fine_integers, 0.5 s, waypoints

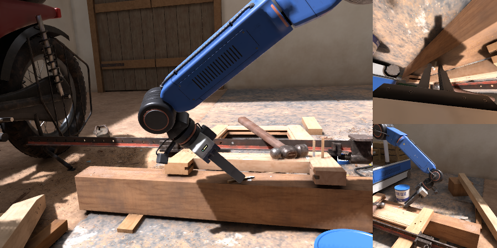R 456 754 141, 36 -61 -71, 86 52 0, 22. Camera -314 679 462, 94 25 -23, 24 -97 -6
45642,75365,14132,11857,20994,-4971,2202

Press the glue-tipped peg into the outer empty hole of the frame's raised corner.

45683,75428,13978,11855,20996,-4990,2
